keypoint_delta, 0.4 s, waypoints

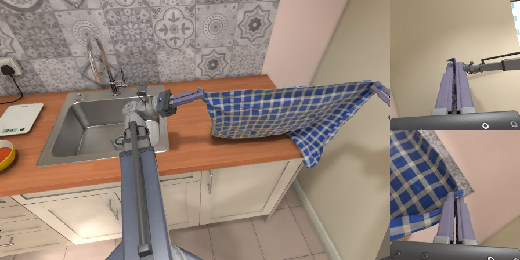R 572 375 558, -62 -37 69, 57 -82 8, 3. L 16 375 519, 93 -37 -7, -2 15 -99, 3. Camera 1610, 0 72 70, 100 0 0

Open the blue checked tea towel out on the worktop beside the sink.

R518490483497474484497488489 L521490472483475478494487486
